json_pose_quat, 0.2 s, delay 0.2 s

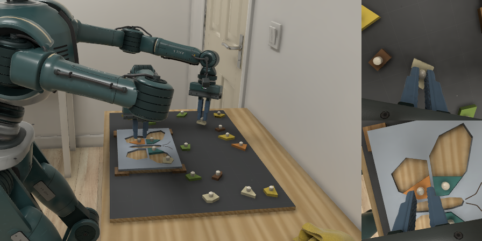R 338 42 60, -3 23 -97, 100 7 -1, 18. L 572 203 51, -10 -18 -98, -88 48 0, 11. Base. Camera 281 -1110 571, 15 92 -37, 99 -14 4
{"right": {"position": [0.338, 0.042, 0.060], "rotation": [0.087, -0.676, -0.728, -0.074], "gripper": 0.018}, "left": {"position": [0.572, 0.203, 0.051], "rotation": [0.088, 0.508, -0.856, 0.051], "gripper": 0.011}, "base": [0.000, 0.000, 0.000]}

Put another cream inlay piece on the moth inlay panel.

{"right": {"position": [0.406, 0.013, 0.082], "rotation": [0.084, -0.791, -0.597, -0.102], "gripper": 0.036}, "left": {"position": [0.559, 0.197, 0.070], "rotation": [0.086, 0.574, -0.812, 0.057], "gripper": 0.000}}
